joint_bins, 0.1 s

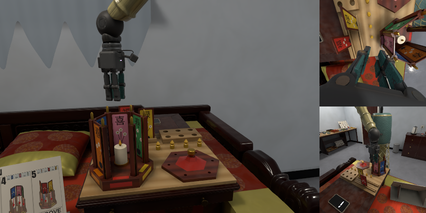R joints 129 6 27 85 -31 -53 -9, 840 -55 462, 0 -1 -100, -67 74 0, 24. Torso joints 667. Base. Camera 166 191 599, 82 -52 -25, -54 -84 -1

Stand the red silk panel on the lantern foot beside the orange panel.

121 133 131 119 123 123 111 55 127 128 128 128
